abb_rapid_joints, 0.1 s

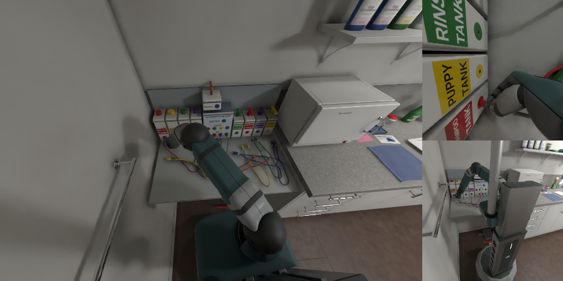R joints -30 64 78 -4 165, 719 368 906, 76 62 -19, -3 -26 -96, 0, tips 16 43 123, 17 57 125, 6 44 67. Torso joints 712. Base. Head -10 49. Camera 16 157 1661, 64 -11 -76, -17 -99 0
MoveAbsJ [-29.7,64.2,77.6,-4.4,164.6], vmax, fine, tool0;
g_MoveTo 0.0;
Set_thumb [16.4,43.3,122.8];
Set_index [17.0,57.2,125.2];
Set_middle [6.5,43.9,67.3];
Set_torso [712.2];
Set_base [0.0,0.0,0.0];
Set_head [-9.7,49.3];

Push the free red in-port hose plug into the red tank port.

MoveAbsJ [-30.7,63.7,79.8,-6.5,165.2], vmax, fine, tool0;
Set_thumb [15.4,34.3,123.8];
Set_index [16.0,60.2,125.2];
Set_middle [6.5,43.8,69.0];
Set_head [-9.8,49.3];
